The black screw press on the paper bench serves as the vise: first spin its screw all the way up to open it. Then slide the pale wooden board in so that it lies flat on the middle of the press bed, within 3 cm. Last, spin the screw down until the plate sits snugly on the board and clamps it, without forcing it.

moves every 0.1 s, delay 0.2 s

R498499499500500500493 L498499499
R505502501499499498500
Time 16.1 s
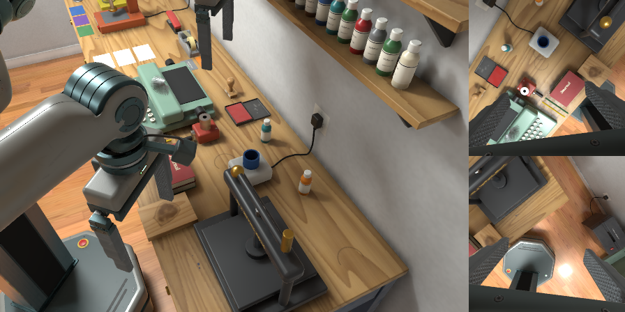C547 R461636328500600500466500406128e402576267 L486630449500600500466500406128e438541517

R515506504498499494487
R532513509497498488500
R547520513495497482484 L499499500
R559524516494496478500
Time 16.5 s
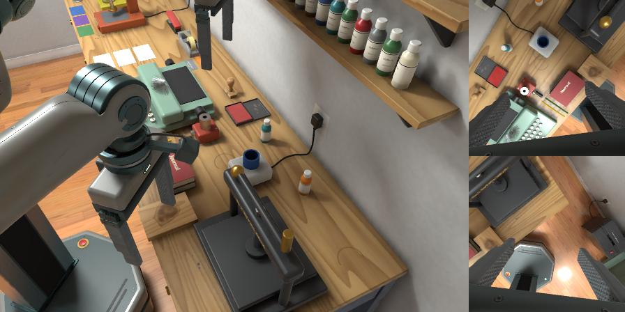C547 R466638329506600498467500406107e404577268 L486630449500600500466500406128e438541517

R566526519493495475484
R570526520493495474500
R571527521493495473487
R568525520493495473500
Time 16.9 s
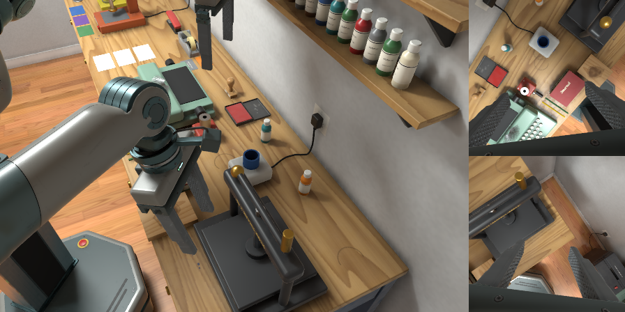C547 R487647335531595492472501404076e411583276 L486630449500600500466500406128e438541517

R563522518493495475495
R552518515494496479500
R539512512496497483500
R524507507498498489500
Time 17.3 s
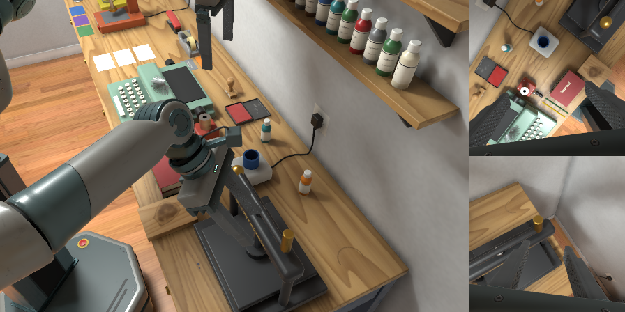C547 R509655342556582487477500403058e418591285 L486630449500600500466500406128e438541517

R512502503
R503500500
hold
R498499499500500499500
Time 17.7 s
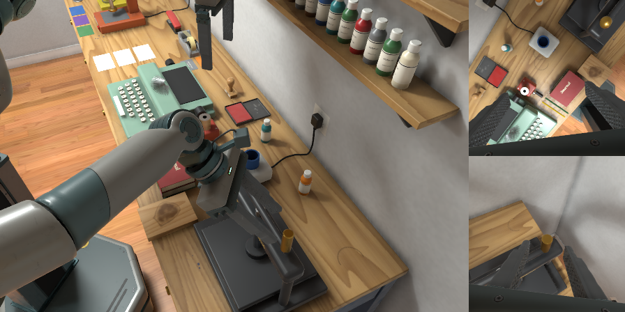C547 R516658344564576486479500402058e420594287 L486630449500600500466500406128e438541517

hold
hold
R505507498500500500495
R513515497500500500487
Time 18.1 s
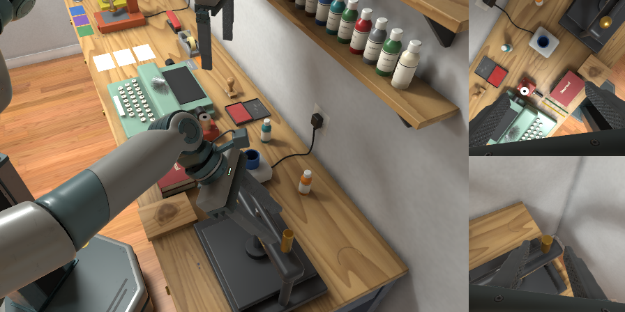C547 R516658344564576486479500402058e419594287 L486630449500600500466500406128e438541517

R521525495
R525530494500500499494
R522528494
R517521495500500499478
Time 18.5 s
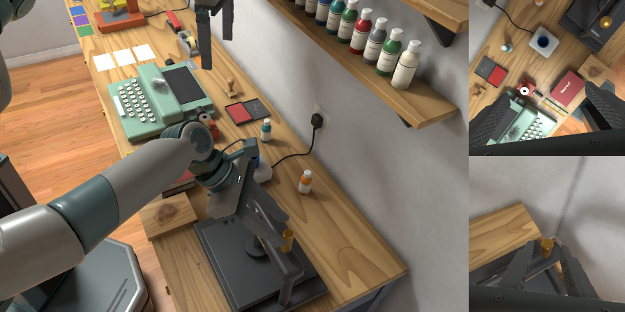C547 R522665343564576486479500402039e421599291 L486630449500600500466500406128e438541517

R509512497
hold
hold
R503507497
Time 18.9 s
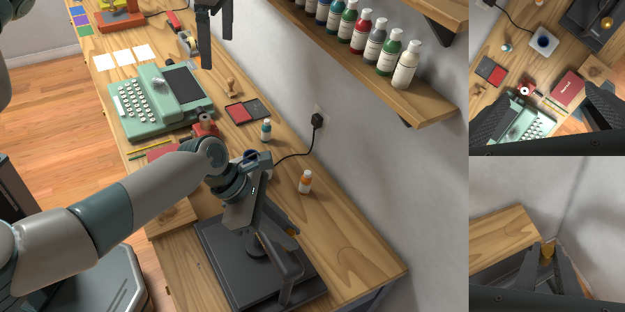C547 R526669342565575486479500402022e422602293 L486630450500600500466500406128e438540517

R510507501
R519506507
R530505518
R537504531
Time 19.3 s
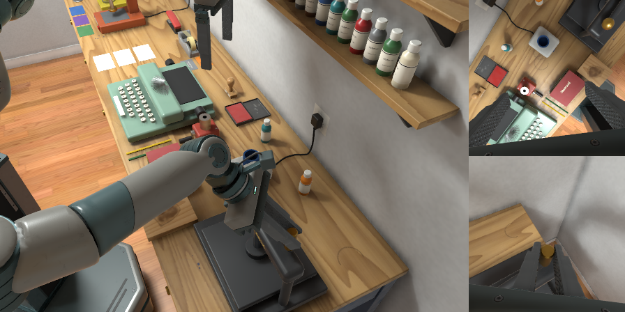C547 R529669344565575486479500402021e424602296 L486630449500600500466500406128e438541516

R538503549
R532502565
R515501577
R496499583
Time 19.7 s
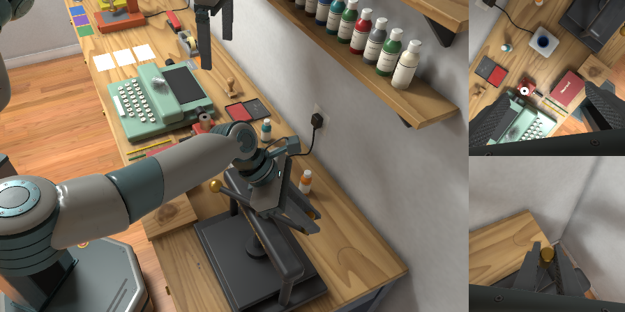C547 R540670354564576486479500402022e429603310 L486630449500600500466500406128e438541516

R472498580
R453498573 L497498499
R435497558
R424497541500500500505e500498493
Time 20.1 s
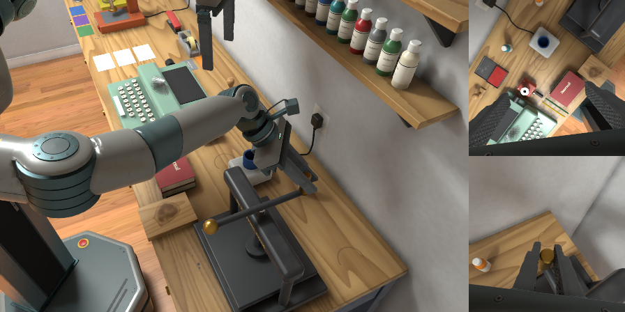C547 R537670384565575486479500402022e433603333 L487630450500600500466500406128e438541517

R417497520e497499475
R415497499 L498499499
R418497476
R426497456
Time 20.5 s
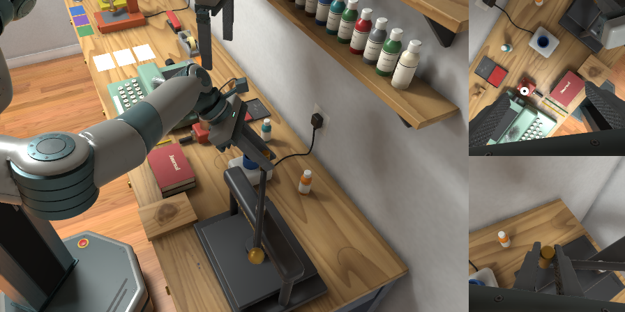C547 R515669394566574487480500402022e433602329 L486630449500600500466500406128e438540516

R440497437
R458497422 L498498498
R481498412 L499498497
R501498409 L500499497
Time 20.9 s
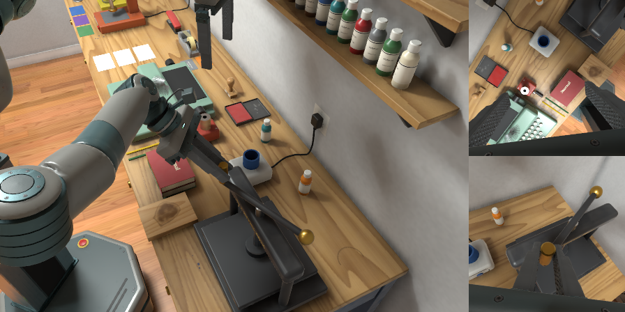C547 R489668378565575488481500402022e427600304 L486630450500600500466500406128e438540516

R523499415 L500500499
R541498424500502501500
R558498440 L499500502
R570498455
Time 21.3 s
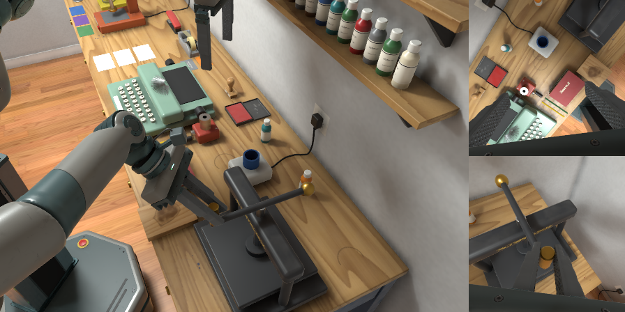C547 R494668350564575487480500402022e417597283 L486630449500600500466500406128e438540516

R578497475
R582497495 L499499499
R580496518
R573496538
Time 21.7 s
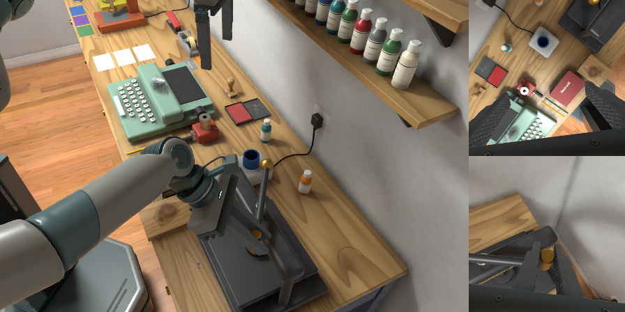C547 R515668339563576487479500402022e417596284 L486630449500600500466500406128e438541517

R558496558
R542496573
R520495585
R500495589
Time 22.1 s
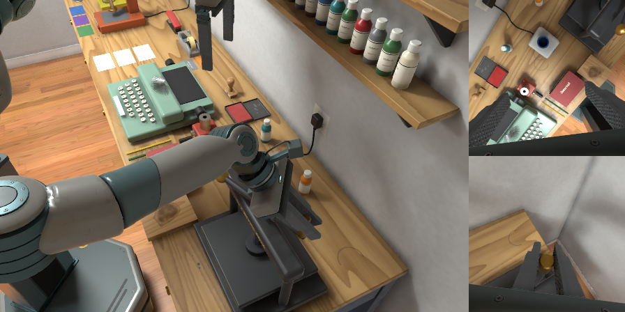C547 R542667353563576487479500402022e430599313 L487630449500600500466500406128e438540517

R476495586
R458495577e504500536
R441495563e501499514
R429495547e500497498
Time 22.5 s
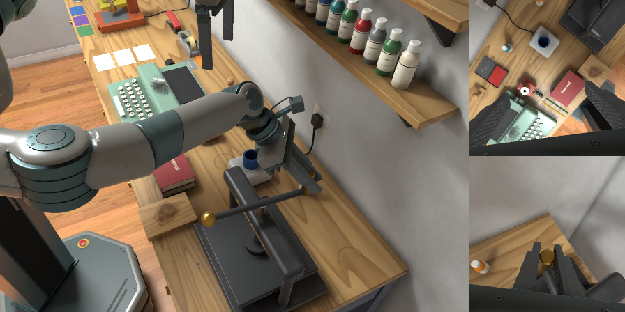C547 R541667379564576486479500402022e434599330 L486630450500600500466500406128e438540517

R420496527
R415496508
R416496485 L498499500
R421496465
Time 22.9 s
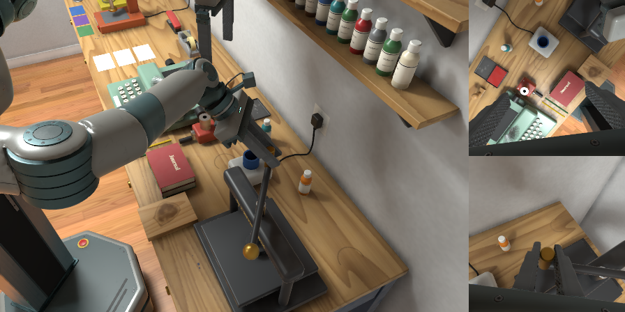C547 R514666394565575486479500402022e433597328 L486630449500600500466500406128e438541516

R433496445
R449497429
R470497417 L498498498
R490497411
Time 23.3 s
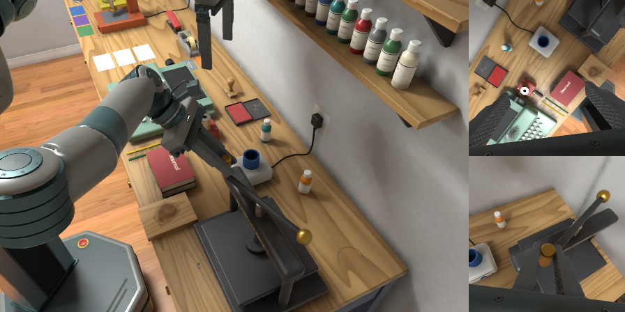C547 R493665383565575488481500402021e431594314 L486630450500600500466500406128e438541516

R513498414
R532498420
R550498433
R565497446 L499500500
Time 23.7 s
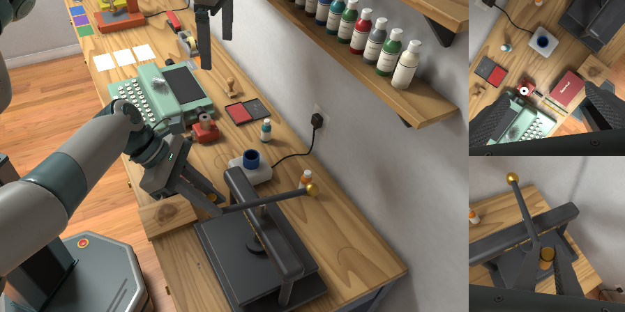C547 R492664352564576487480500402022e418591285 L486630449500600500466500406128e438541516

R575497466
R581497486
R581497510
R574497530
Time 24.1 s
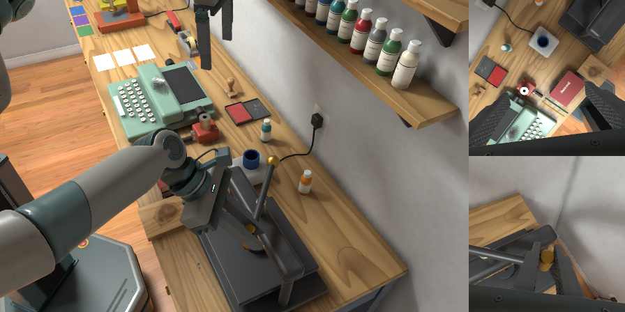C547 R516664339563576487479500402022e419591286 L486630449500600500466500406128e438541516

R559497545 L499499501
R543497553
R525497551
R512497545
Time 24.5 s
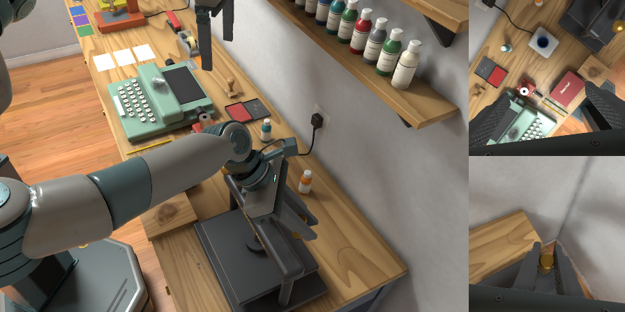C547 R539663349563576486479500402021e429594308 L487630449500600500466500406128e438541516

R503497529
hold
hold
hold
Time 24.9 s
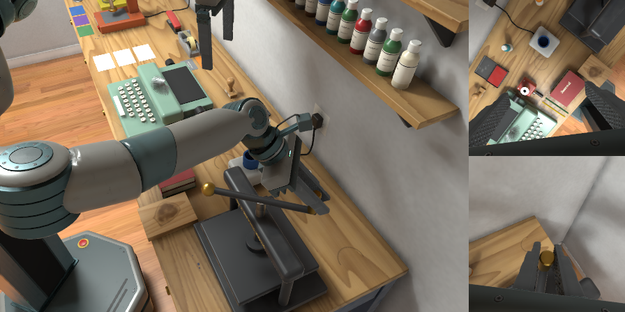C547 R543663360564576486479500402022e432595319 L486630450500600500466500406128e437541517

R495498502
hold
R495498507 L498498500
R497497517
R496497532
